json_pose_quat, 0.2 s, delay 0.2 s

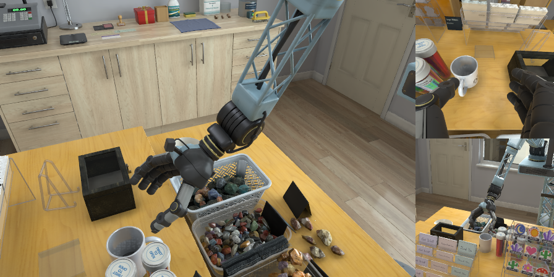R 259 826 240, 3 79 -61, 100 -3 1, 110, tips 0 -68 176, 30 65 178, 0 65 178, -30 65 178. Camera -246 899 767, 75 -32 -57, -39 -92 0
{"arm": {"position": [0.259, 0.826, 0.240], "rotation": [0.303, -0.641, -0.629, -0.318], "gripper": 0.110, "thumb": [0.000, -0.068, 0.176], "index": [0.030, 0.065, 0.178], "middle": [0.000, 0.065, 0.178], "ring": [-0.030, 0.065, 0.178]}}

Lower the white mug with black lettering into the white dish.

{"arm": {"position": [0.256, 0.834, 0.241], "rotation": [0.347, -0.544, -0.715, -0.271], "index": [0.030, 0.066, 0.178], "middle": [0.000, 0.066, 0.178]}}
